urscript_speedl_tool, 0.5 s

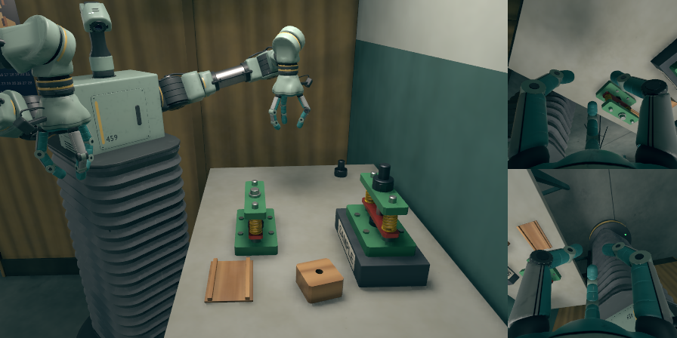R -362 273 681, 1 100 0, -71 1 71, 35, tips 0 -26 146, 22 13 147, -22 13 146. L 97 312 1132, -1 100 0, 93 1 -37, 62, tips 0 39 146, 34 -19 146, -34 -20 147. Base. Camera 563, -1 38 92, 100 3 0

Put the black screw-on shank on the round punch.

speedl(in_tool([0.000, 0.000, 0.000, 0.00, 0.00, 0.00]), a=5) # right
rq_move(192) # right
set_thumb([0.000, 0.000, 0.000]) # right
set_index([0.000, 0.000, 0.000]) # right
set_middle([0.000, 0.000, 0.000]) # right
speedl(in_tool([0.166, 0.111, 0.101, -0.01, 0.00, -0.31]), a=5) # left
rq_move(143) # left
set_thumb([0.000, 0.000, 0.000]) # left
set_index([0.000, 0.000, 0.000]) # left
set_middle([0.000, 0.000, 0.000]) # left
set_base([0.000, 0.000, 0.000])
